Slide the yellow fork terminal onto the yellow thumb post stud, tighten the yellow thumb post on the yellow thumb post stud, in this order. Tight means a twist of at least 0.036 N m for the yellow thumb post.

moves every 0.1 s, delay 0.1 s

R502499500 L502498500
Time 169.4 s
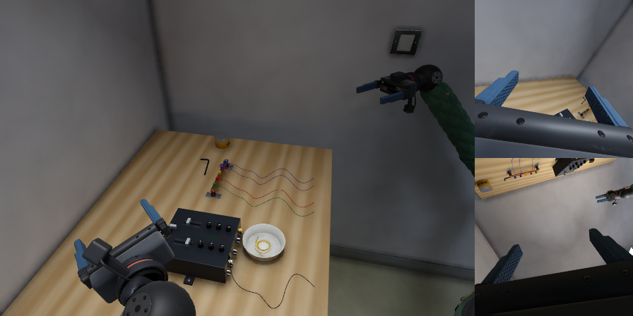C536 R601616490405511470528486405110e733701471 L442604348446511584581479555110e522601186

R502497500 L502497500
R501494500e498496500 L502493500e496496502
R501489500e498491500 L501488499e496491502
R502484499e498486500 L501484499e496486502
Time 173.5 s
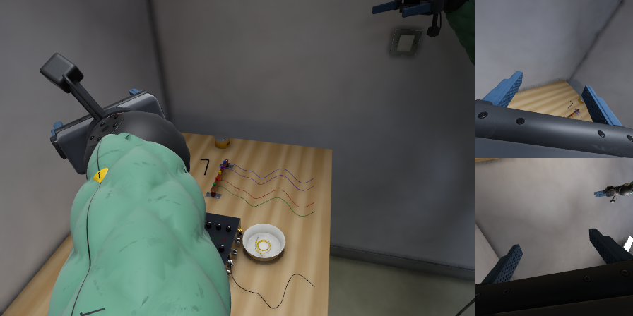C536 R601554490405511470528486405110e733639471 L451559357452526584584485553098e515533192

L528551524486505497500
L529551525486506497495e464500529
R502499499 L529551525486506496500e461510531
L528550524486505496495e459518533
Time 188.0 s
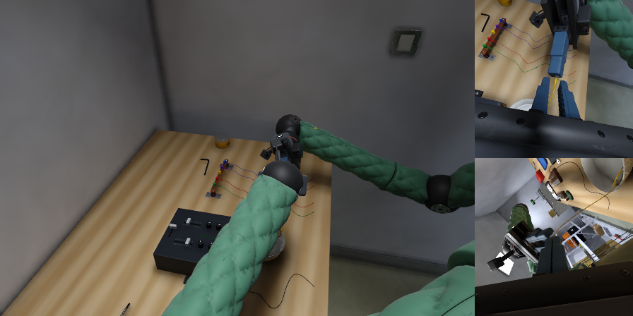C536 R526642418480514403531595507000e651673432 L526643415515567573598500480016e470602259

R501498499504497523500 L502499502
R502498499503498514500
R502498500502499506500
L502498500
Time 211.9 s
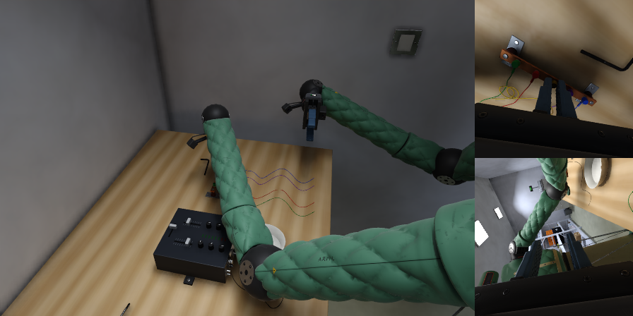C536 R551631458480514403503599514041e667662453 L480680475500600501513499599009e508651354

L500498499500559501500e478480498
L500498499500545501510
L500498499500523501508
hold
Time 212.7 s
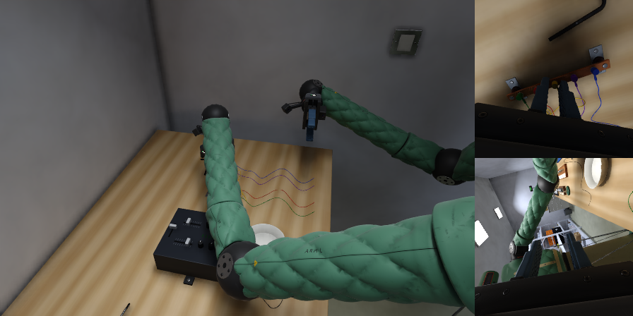C536 R551631458481514403503599514041e667663453 L479680475500600501568499574017e502647352

L502499500500447500500e525515516
L502499500500445500500
L502499500500445500500
L501498499500445500500
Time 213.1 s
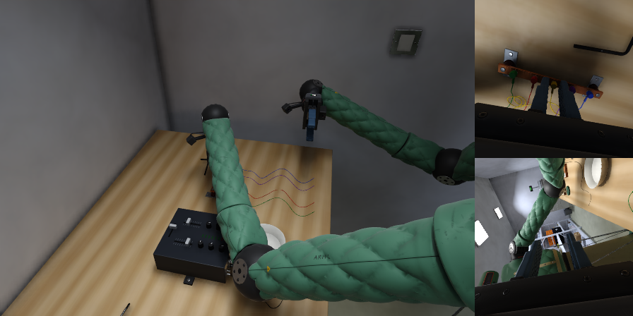C536 R551631458480514403503599514041e667663453 L480680475500600501498499600017e512654355

L501498499500445500500
L502498500500445500500e529510522
L502499500499446500500
L501499500499446500500
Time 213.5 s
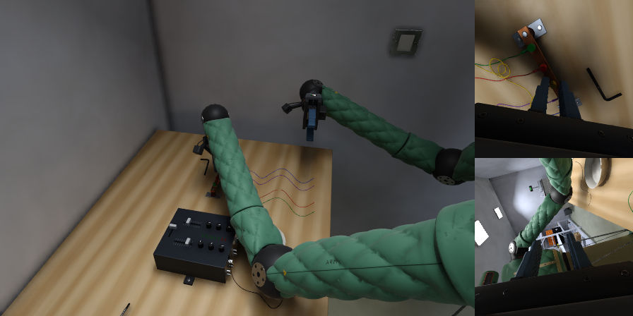C536 R551631458480514403503599514041e667663453 L480680475500600501427500568017e524660361

L501499499500446500500
L501498499500445500500
L501498500500445501500e531502525
L501498500500446501500
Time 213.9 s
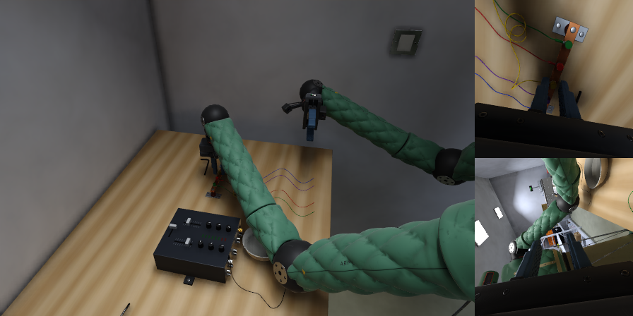C536 R551631458481514403503599514041e667663453 L479680475500600501400500496017e537663368

L502498500500446500500
L501498499500445500500
L501498500499445500500
L500498499499446500500
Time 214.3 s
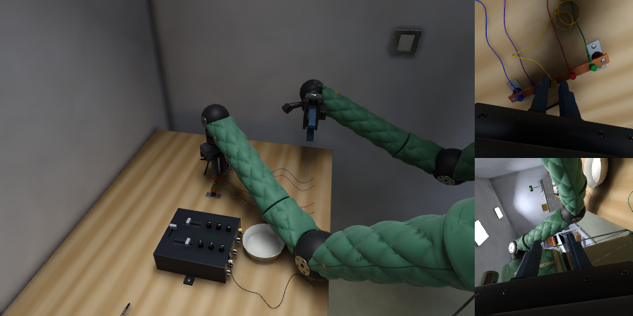C536 R551631458481514403503599514041e667663453 L480680475500600501432501426017e550664376

L500498500500446500500
L500498499500445501500
L501498500500447501500
L501497500500446500500
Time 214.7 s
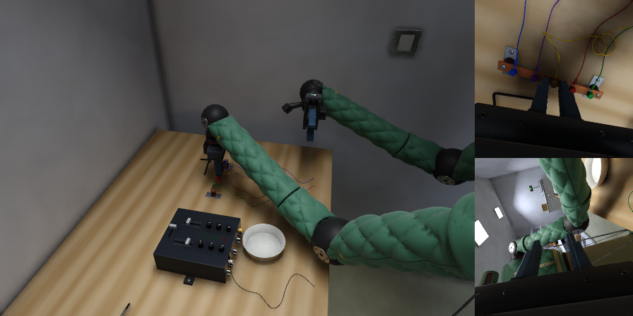C536 R551631458480514403503599514041e667663453 L480680475500600500505500400017e562661385

L500497500500448500500e516487521
L500497499500457501500e503492510
L499499499500476501500
hold
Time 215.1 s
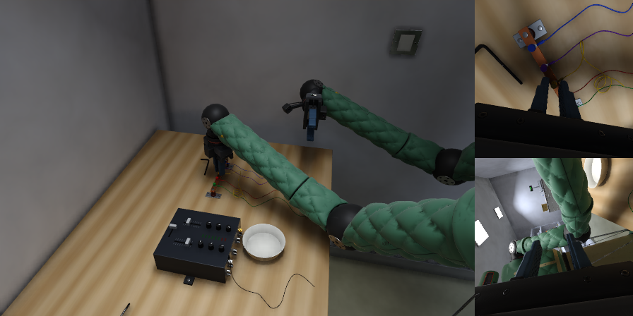C536 R551631458480514403503599514041e667662453 L480680475500600500565500424017e568659389

hold
hold
L501498499500501500483
hold
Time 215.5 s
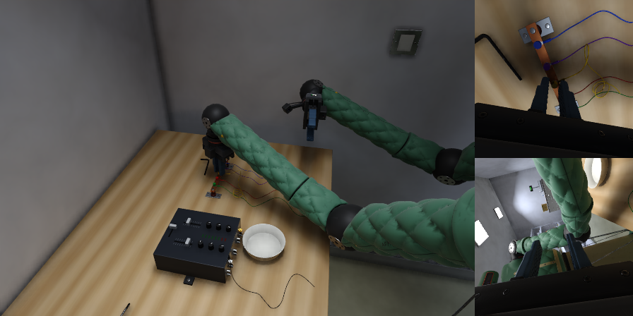C536 R551631458480514403503599514041e667663453 L480680475500600500567501425017e568659390

L500498498500500500500
hold
hold
hold
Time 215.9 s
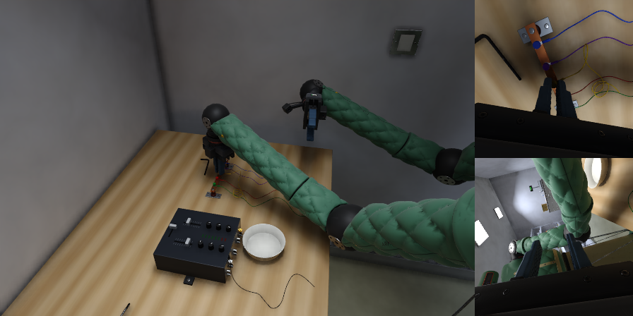C536 R551631458480514403503599514041e667662453 L480680475500600500567500425009e568659390

L500499499500508500500
L500499499500527500500e479503490
L499499499500545500500
L499499499500552500500
